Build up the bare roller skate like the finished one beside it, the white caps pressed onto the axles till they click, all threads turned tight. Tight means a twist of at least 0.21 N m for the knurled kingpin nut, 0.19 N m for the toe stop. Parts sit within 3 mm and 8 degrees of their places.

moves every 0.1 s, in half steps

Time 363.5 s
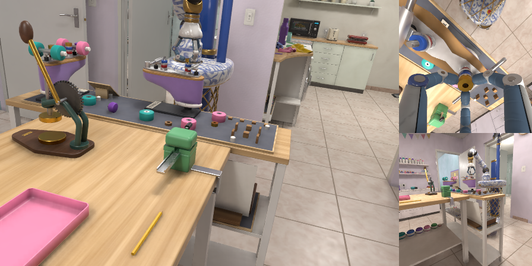C523 R496562564500600500600500500029t500477632i519511633m480511633e463471633

R500500500500392500500
R500500500500392500500
R500500500500392500500
R499500502500392500500e460534486
R499500502500392500500
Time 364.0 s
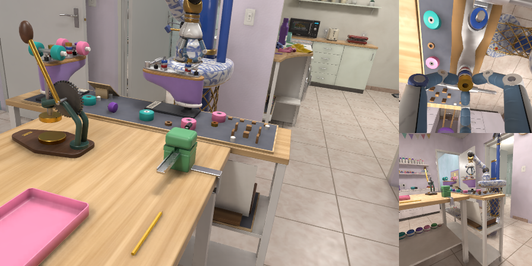C523 R495562564500600501550499587029t500477632i519511633m480511633e453478630

R500502500498410499500
R502500501498454499500
R499500502500488500500
hold
R500500500
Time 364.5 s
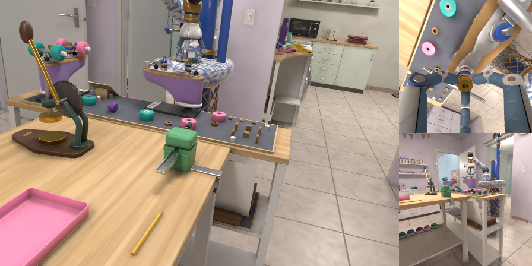C523 R495562564500600500520500598029t500477632i519511633m480511633e449482628

R500498500500502500500t500505500i496498500m504498500
R500498500500508500500m505497500
R500500500500528500500t500505500i495498500
R502500501500564500500t500500499i499499499m502499499
R500500500502594501500t500503498i495497497m505496496
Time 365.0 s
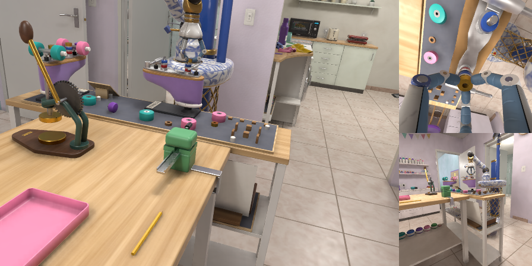C523 R496562564500600500553500585023t500480633i517510633m483511634e452479629

R500500500502606501500t500506496i491495493m509494493e531472509
R500500500500608500500t500508495i489494492m511492492
R498500499500608500500m510493493
R500498500500606500500t500507496i490494494
R500498500500606500500
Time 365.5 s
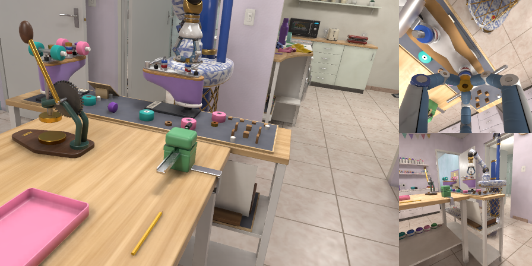C523 R496562564500600500600500498021t500481632i516509632m484510632e462471633

R500498500502608501500m509492493
R500498500502608501500e530486507
R500498500500606500500
R498498499500606500500
R500498500500606500500
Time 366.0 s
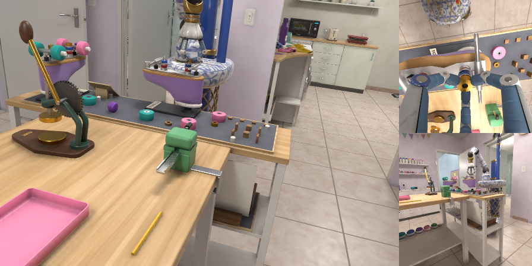C523 R496562564500600500549500413021t500481632i516509632m484510632e471467634

R500498500500606500500
R499498502500606500500
R499498502500606500500
R500498500500608500500e517496502
R500498500501608498500
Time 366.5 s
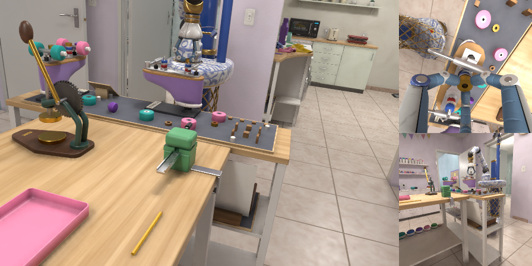C523 R495562564500600500450500413021t500481632i516509632m484510632e479465635

R502498501501606498500
R502498501502606501500
R502498501502606501500
R502498501500606500500
R502498501500608500500
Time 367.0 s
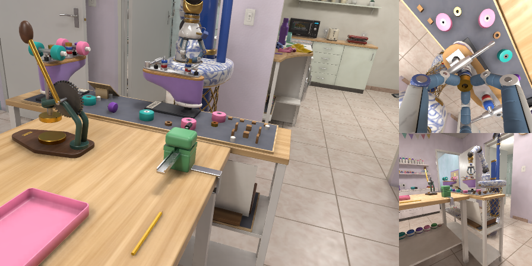C523 R495562564500600500400500498021t500481632i516509632m484510632e484464636

R503498499500608500500
R503498499500606500500m509491493
R503498499500606500500
R503498499502606501500e510498498
R503498499502606501500
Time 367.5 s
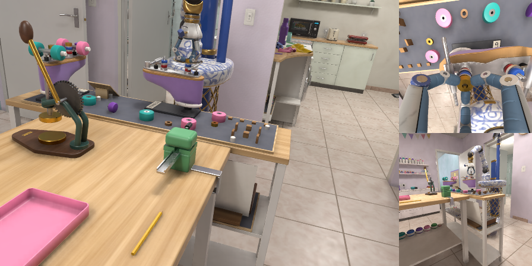C523 R495562564500600501447499585021t500481632i515509632m483510632e488463636

R503498499500590500500
R504498497500548500500i491493493
hold
hold
R500500500500500500500
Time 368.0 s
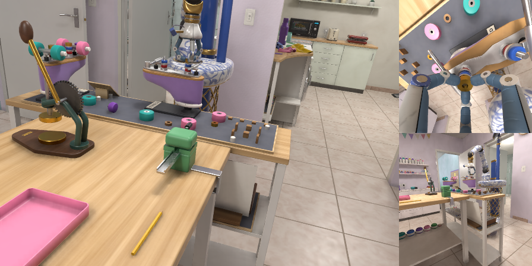C523 R495562564500600501477499597021t500481632i516509632m484510632e490463636

hold
hold
hold
R500500500500500500500
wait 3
Ri491493493m508492494
Rt500504498i495496497m505495497
Rt500501500i499500500m501499500
Rt500499500i501500500m499500500
Rt500498500i502501500m499501500
Rt500498500m498501500
Rt500498500i502501500
hold
hold
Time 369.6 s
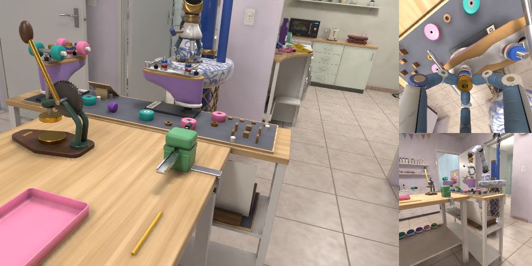C523 R495562564500600501477500597027t500477632i518511633m481511633e490463636

R500498500500478500500i501501500
R501498498500434500500
R502498496498402499500
R501498498498392499500i501500500
R500500500499392502500
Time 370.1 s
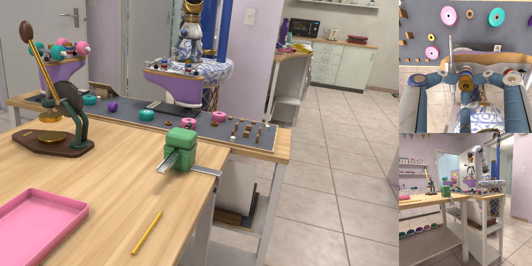C523 R496562564500600500423500563029t500477633i519511633m481511633e488463636

R500500500499392502500m500501499
R500500500500392500500
R499500502500392500500
R500500500500392500500e476504499
R500498500500392500500
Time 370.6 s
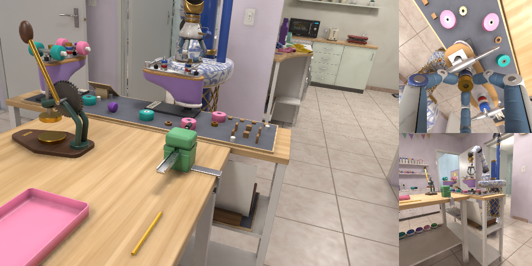C523 R496562564499600500406499465029t500477633i520511633m481512632e483464636

R498498499501392498500
R500500500501392498500
R500500500498392499500
R500500500498392499500
R500500500500392500500
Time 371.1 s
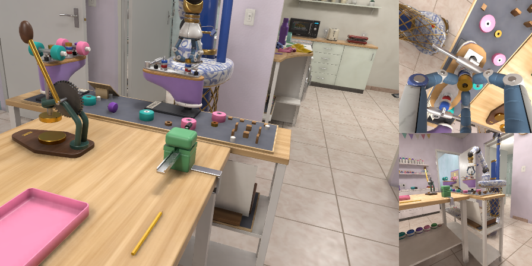C523 R496562564500600500483500401029t500477633i520511633m481512632e478465635

R500500500500392500500e471508496
R499500502500392500500
R499500502500394500500
R500500500500394500500
R500500500498392499500e464514495
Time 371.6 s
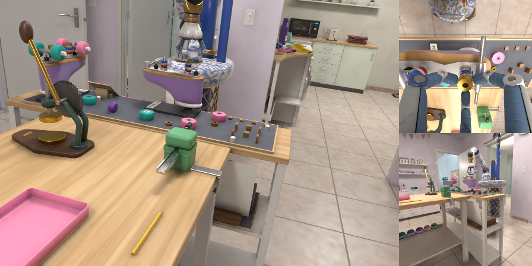C523 R496562564500600500576500435029t500477633i520511633m481512632e470467634

R500500500498392499500
R500500500500392500500
R500500500500392500500
R500500500500392500500e462524491
R499500502500392500500
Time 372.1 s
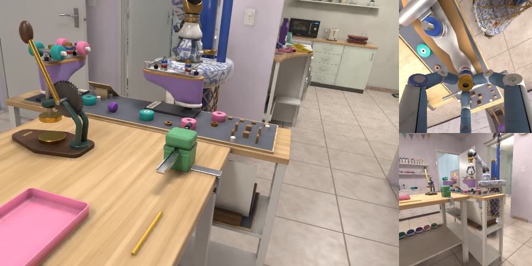C523 R496562564500600500594500534029t500477633i520511633m481512632e460473632

R499500502498394499500
R502500501498392499500
R500500500500392500500e461536484
R500500500500414500500
R500500500500458500500
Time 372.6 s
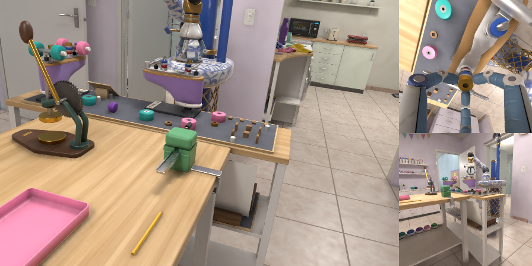C523 R496562564500600500524500597029t500477633i520511633m481512632e450481628

R500500500500490500500
hold
R499500502500500500500
hold
R500500500500504500500t500505500i495498500m504497500
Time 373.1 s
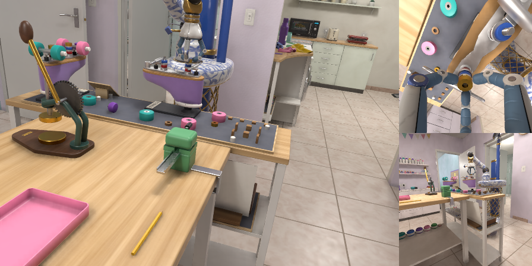C523 R496562564500600500520500598029t500477633i520511633m481512632e450481628

R500500500500508500500
R500500500500530500500t500505500i495498500
R500500500500570500500t500500499i499499499m501499499
R500500500500596500500t500503497i495497496m505497496
R500500500500604500500t500506496i491495494m509494494
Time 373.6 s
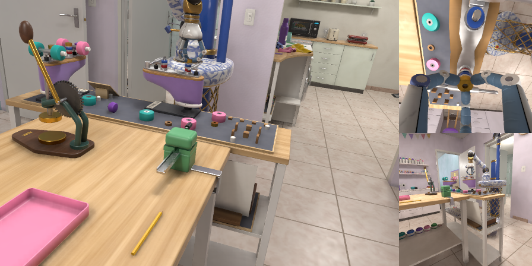C523 R496562564500600500570500571023t500480632i517509632m483510632e455477630

R500498500500608500500t500507496i489495493m510493493e535474511
R500498500502608501500
R500498500502606501500
R500498500500606500500
R500498500500608500500i489496494
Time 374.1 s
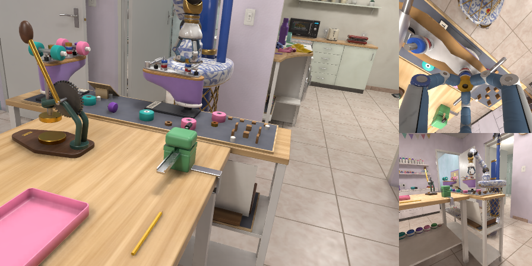C523 R496562564500600500597500476022t500481632i516508632m484510632e465470633

R500498500500608500500
R500498500500606500500e527488505
R500498500502606501500
R500498500503606499500
R500498500500608500500
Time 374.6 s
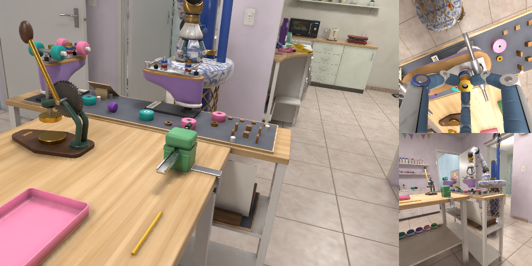C523 R496563564500600500529500404021t500481632i516508632m484510632e474466634

R500498500500608500500
R500498500500606500500
R500498500500606500500
R499498502500608500500
R499498502500608500500e514496503
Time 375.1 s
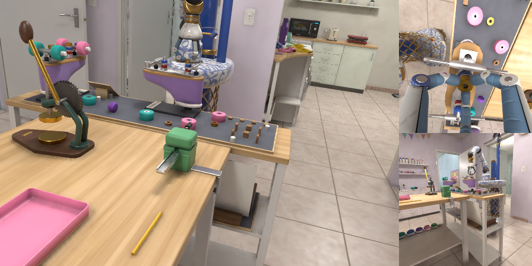C523 R496563564500600500432500427021t500481632i516509632m484510632e481464635

R502498501500606500500
R502498501500606500500
R502498501500606500500
R502498501500606500500i489497493m509493493
R502498501500608500500
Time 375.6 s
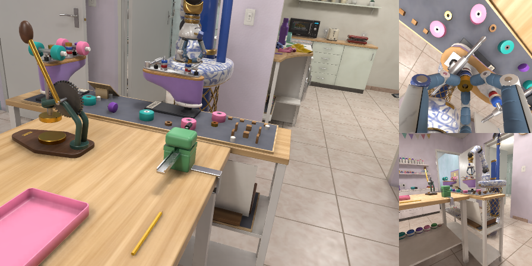C523 R495563564500600500402500520021t500481632i516509632m483510632e486463636

R502498501501608498500
R502498501501606498500
R502498501502606501500
R503496499502606501500
R503496499500586500500e506500501
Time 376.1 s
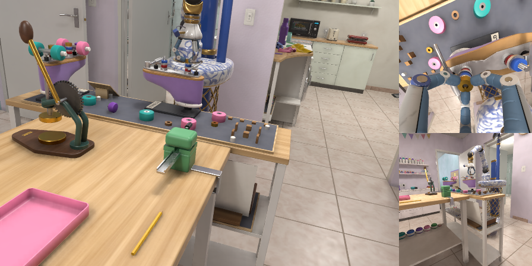C523 R495563564500600500465500594021t500481632i516509632m483510632e490463636

R503498499500544500500
hold
hold
R500500500500500500500
hold
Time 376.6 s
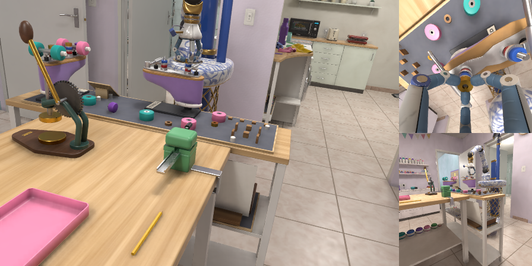C523 R495563564500600500477500597021t500481632i516509632m483510632e490463636

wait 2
Rt500505497i491497495m509494494
Rt500502499i496498498m504497498
Rt500499500i500500501m500500501
Ri501501500m499500500
Rt500498500i502501500m499501500
Rt500498499m498501499
Rt500498500
hold
R500500500500498500500m501500500
R502498501500466500500
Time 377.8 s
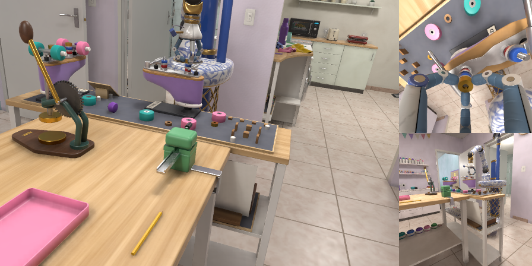C523 R495563564500600500476500597028t500478632i518511632m480511632e490463636

R503496499499422502500
R503496499497398501500
R502498501500392500500
R500500500500392500500i500500499
R500500500500392500500
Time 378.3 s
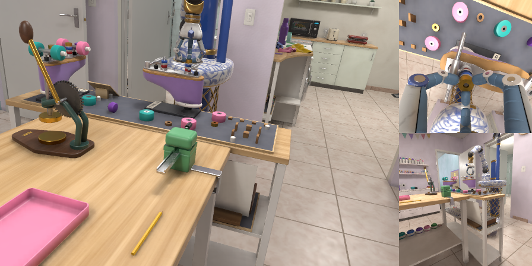C523 R496562564500600500408500540028t500478632i518511632m481511632e487463636

R499500502500392500500
R497500501500392500500
R500500500500392500500e476504499
R500500500500392500500i501500500
R498500499500392500500
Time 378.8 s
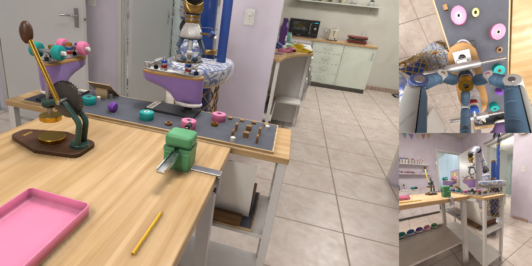C523 R496562564500600500419500441028t500478632i518511632m481511632e482464636

R500500500500392500500
R500500500500392500500
R500498500500392500500m499500500
R500498500500392500500
R500500500500392500500e469508495
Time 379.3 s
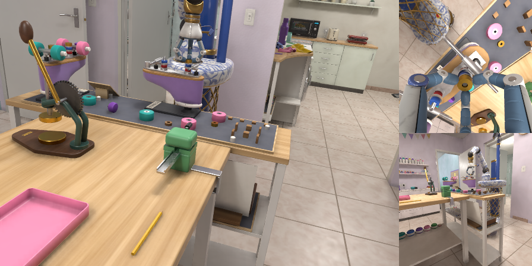C523 R496562564499600500511500401028t500478632i519511632m481511632e477465635

R500502500501394498500
R500500500501394498500
R500500500500392500500
R499500502498392499500i500500501
R499500502498392499500e464516495
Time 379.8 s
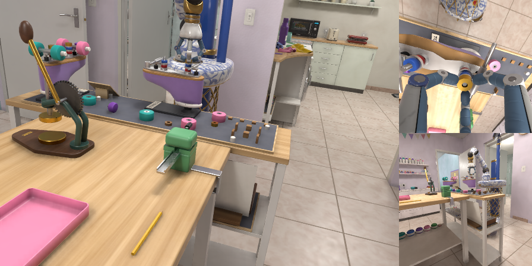C523 R496562564500600500591500459029t500478632i519511632m480511632e468468634

R500500500500392500500
R500500500500392500500
R500500500498392499500m500500501
R501500503498392499500
R500500500500392500500e461530489
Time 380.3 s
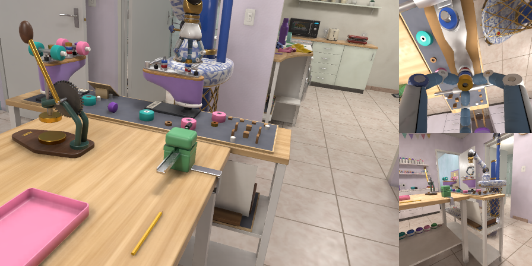C523 R496562564500600500581500558029t500478632i519511633m480511633e458474631

R500500500499392502500
R500500500500394500500
R499500502500426500500
R500500500498470499500
hold
